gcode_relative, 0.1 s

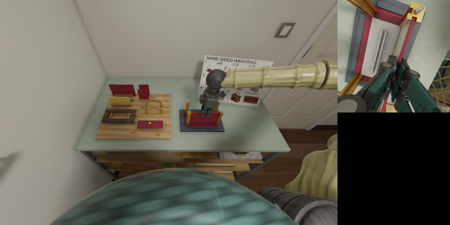R 566 -299 127, -1 1 -100, -99 17 1, 5. Base. Head -10 51. Camera 125 -14 731, 62 -11 -78, -17 -99 0

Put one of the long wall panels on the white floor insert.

G91 G1 X0.0 Y0.0 Z0.0 A0.0 B0.0 C0.0 S24.5
